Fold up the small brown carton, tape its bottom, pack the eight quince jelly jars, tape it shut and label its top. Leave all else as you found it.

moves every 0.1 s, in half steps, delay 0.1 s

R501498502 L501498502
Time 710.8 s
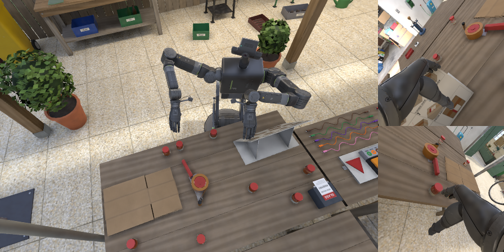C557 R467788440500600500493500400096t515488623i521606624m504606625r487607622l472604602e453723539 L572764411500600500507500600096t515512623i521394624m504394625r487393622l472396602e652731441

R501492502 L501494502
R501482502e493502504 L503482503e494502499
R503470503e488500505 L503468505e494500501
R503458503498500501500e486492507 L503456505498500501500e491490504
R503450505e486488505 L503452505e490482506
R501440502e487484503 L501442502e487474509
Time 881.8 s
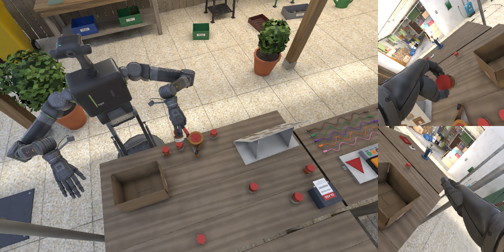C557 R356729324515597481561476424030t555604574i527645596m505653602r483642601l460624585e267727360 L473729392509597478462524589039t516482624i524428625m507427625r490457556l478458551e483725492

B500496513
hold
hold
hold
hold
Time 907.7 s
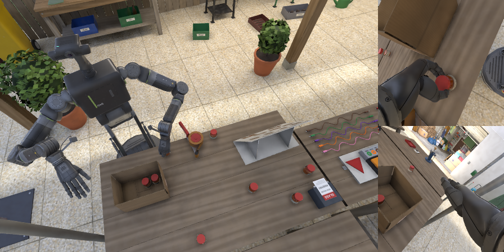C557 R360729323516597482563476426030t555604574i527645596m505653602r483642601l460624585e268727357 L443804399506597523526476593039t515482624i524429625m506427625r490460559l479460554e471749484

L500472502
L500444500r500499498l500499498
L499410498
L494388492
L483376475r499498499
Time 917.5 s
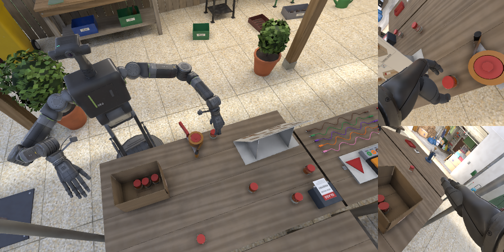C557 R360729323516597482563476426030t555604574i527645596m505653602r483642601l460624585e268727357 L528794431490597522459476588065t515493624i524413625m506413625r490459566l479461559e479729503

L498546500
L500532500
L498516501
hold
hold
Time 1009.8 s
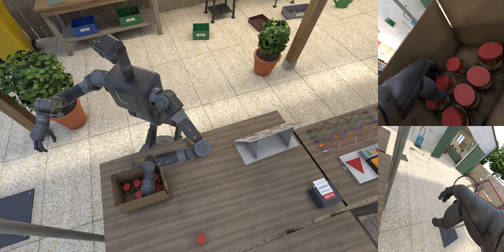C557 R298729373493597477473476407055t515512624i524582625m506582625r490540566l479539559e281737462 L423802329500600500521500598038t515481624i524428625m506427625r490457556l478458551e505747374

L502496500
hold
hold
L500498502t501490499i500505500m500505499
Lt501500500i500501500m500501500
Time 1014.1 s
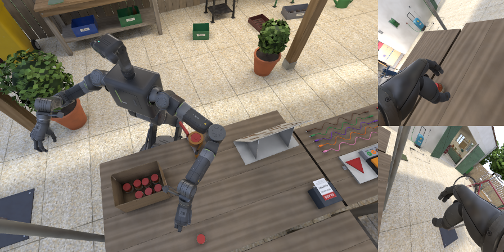C557 R298729373493597477473476407055t515512624i524582625m506582625r490540566l479539559e281737462 L481774282500600500524500597057t515489624i523417625m506417625r490460566l479461560e520723376

L580536435
L564530450
L546520462
L527512476
L511504490
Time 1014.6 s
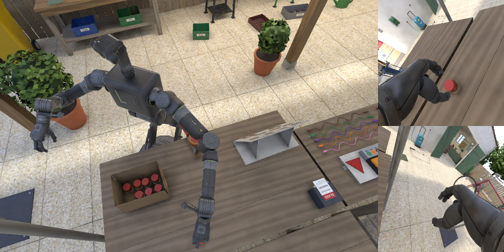C557 R298729373493597477473476407055t515512624i524582625m506582625r490540566l479539559e281737462 L499783268500600500525500597057t515489624i523417625m506417625r490460566l479461560e511729368

hold
hold
L497496503500502500500
hold
L498496501
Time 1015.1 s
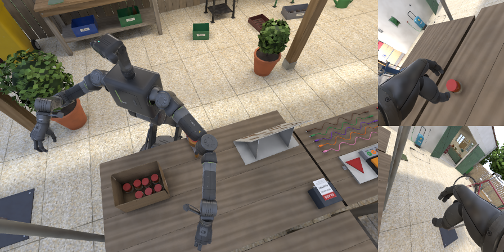C557 R298729373493597477473476407055t515512624i524582625m506582625r490540566l479539559e281737462 L499783268500600500525500597057t515489624i523417625m506417625r490460566l479461560e510729368

L498498501t500503500i500497500m500497500
L500512500t500504500i500496500m500496500
L503530497
L504550493
L504560493
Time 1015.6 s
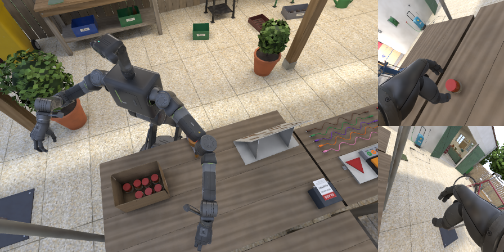C557 R298729373493597477473476407055t515512624i524582625m506582625r490540566l479539559e281737462 L500787267500600500526500597064t515493624i523414625m507414625r490460566l479461560e507732367

L501564494
L500558498
L500546502
L500530502
L500514502
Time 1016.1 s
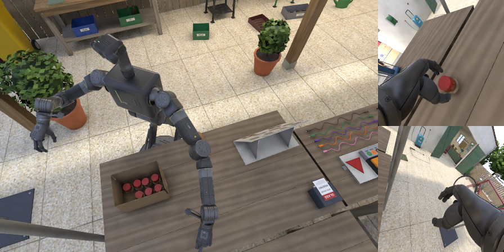C557 R298729373493597477473476407055t515512624i524582625m506582625r490540566l479539559e281737462 L500802266500600500526500597064t515493624i523414625m507413625r490460566l479461560e500737364

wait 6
L498496501
hold
hold
L500496502t500493500i500506500m500506500
Lt500488500i500511500m500511500
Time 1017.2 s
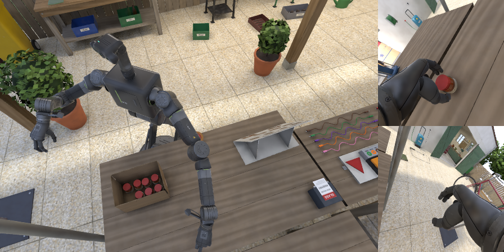C557 R298729373493597477473476407055t515512624i524582625m506582625r490540566l479539559e281737462 L500803266500600500526500597064t515493624i523414625m507413625r490460566l479461560e500737363

Lt500487500i500512500m500512500
Lt500489500i500512500m500512500
Lt500499500i501500500m500501500
Lt500494499i500501499m500501499r500500498l500499498
Lt501486497i499504499m500504498r500500497l501500497
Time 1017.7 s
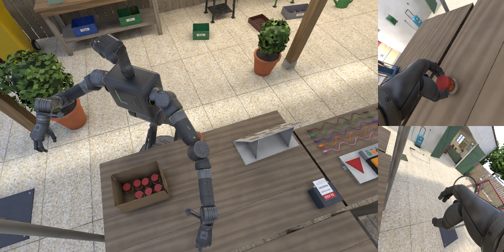C557 R298729373493597477473476407055t515512624i524582625m506582625r490540566l479539559e281737462 L500803265500600500526500597042t515482625i524425626m507424626r490460566l479461560e500737363

Lt501483496i499508498m499508497r500500497l501499497
Lt501485497r500500497l501499497
Lt501482496i499511498m500512497r500500497
Lr500500497l500500498
Lm500511498r500500497l500500498
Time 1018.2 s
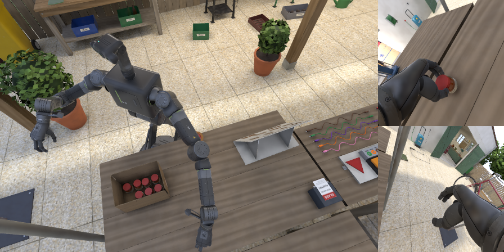C557 R298729373493597477473476407055t515512624i524582625m506582625r490540566l479539559e281737462 L500803266500600500526500597038t515479624i524426625m506425625r490460561l479460555e499737363

Ll500500498
L499492504r500499497l500499498
L499470504
L499442504
L495408505r499499499l500499499
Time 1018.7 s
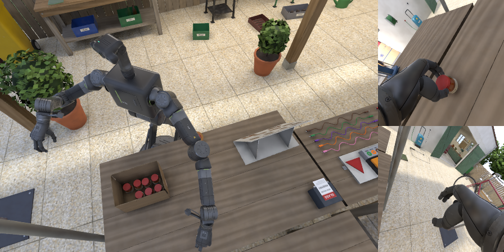C557 R298729373493597477473476407055t515512624i524582625m506582625r490540566l479539559e281737462 L500800266500600500526500597038t516479624i524427625m506426625r490459557l479459552e502736365

L487386511
L464378522e554450524
L440386535500498500500r500498499
L418400548
L407410553
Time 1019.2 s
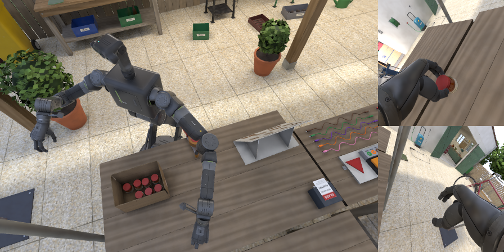C557 R298729373493597477473476407055t515512624i524582625m506582625r490540566l479539559e281737462 L492775270500600499525500597038t515479624i524427625m506426625r490457556l478458551e515725371

L402418556
L399418558
L399418558502498500500
L402418556
L397418557500498502500
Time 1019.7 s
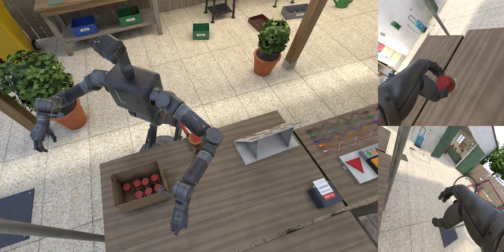C557 R298729373493597477473476407055t515512624i524582625m506582625r490540566l479539559e281737462 L469755284501600500524500597038t515479624i524427625m506426625r490457556l478458551e517721371

L397424559
L392440562
L390458564502500500500e454506460
L383482566e445512458
L380496567500498500500e438520458
